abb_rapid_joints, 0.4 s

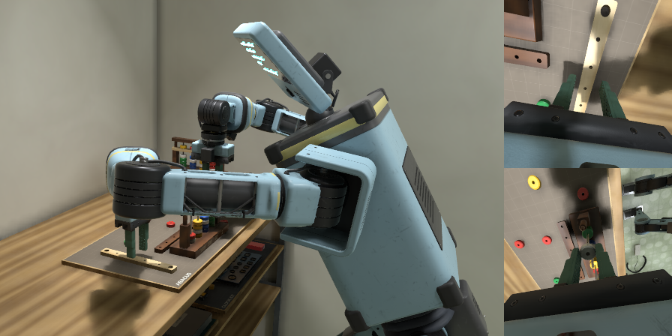R joints 129 25 -83 109 100 -97 -4, 440 -64 160, 0 0 -100, -100 1 0, 25. L joints 128 39 -102 100 94 -81 58, 526 186 48, 0 0 -100, 5 100 0, 40. Torso joints 345. Base. Camera -96 1140 573, 32 -91 -26, -94 -34 5
T_ROB_R: MoveAbsJ [129.0,24.8,-82.7,109.0,100.0,-97.4,-4.1], vmax, fine, tool0;
T_ROB_R: g_MoveTo 24.6;
T_ROB_L: MoveAbsJ [128.0,38.5,-102.5,100.4,93.6,-80.9,58.0], vmax, fine, tool0;
T_ROB_L: g_MoveTo 39.8;
Set_torso [345.4];
Set_base [0.0,0.0,0.0];

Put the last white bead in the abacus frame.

T_ROB_R: MoveAbsJ [124.5,25.3,-85.5,110.7,94.6,-94.3,-3.8], vmax, fine, tool0;
T_ROB_R: g_MoveTo 0.0;
Set_base [0.0,-0.2,0.0];
